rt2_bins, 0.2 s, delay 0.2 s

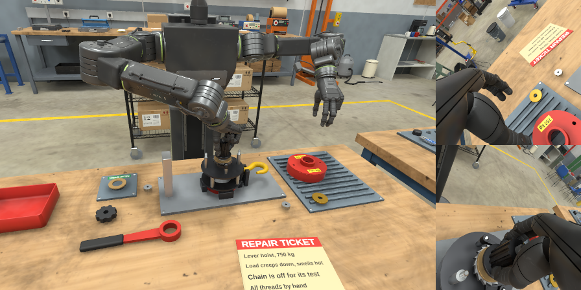R 463 -1 143, 0 0 -100, -62 79 0, 27, tips 14 19 104, 21 59 105, 6 59 105, -8 36 47, -19 35 43. L 463 298 223, 0 0 -100, -99 17 0, 60, tips 12 -3 105, 20 -76 105, 5 -76 106, -8 -34 55, -18 -33 50. Base. Camera 1068 -187 508, -84 24 -49, 25 97 4

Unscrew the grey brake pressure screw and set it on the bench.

0 128 128 148 128 128 123 216 128 128 128 128 128 128 128 128 128 128 128 128 128 128 128 128 128 128 128 128 128 63 128 128 128 128 128 128 128 128 128 128 128 128 128 128 128 128 128 128
